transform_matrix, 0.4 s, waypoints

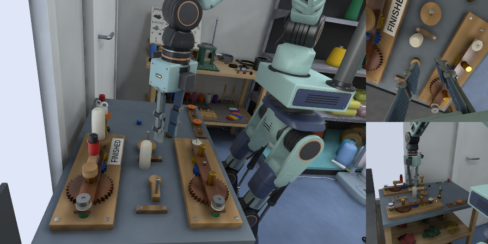R 493 284 134, 0 0 -100, -75 -66 0, 36. Base. Camera 572 824 447, -19 -87 -46, -98 14 15
matrix: 0.659 -0.753 -0.002 0.493 -0.753 -0.659 -0.001 0.284 -0.001 0.003 -1.000 0.134; gripper: 0.036
base: 0.000 0.000 0.000

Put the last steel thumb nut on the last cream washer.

matrix: 0.863 -0.505 -0.005 0.574 -0.505 -0.863 -0.001 0.166 -0.004 0.003 -1.000 0.133; gripper: 0.039
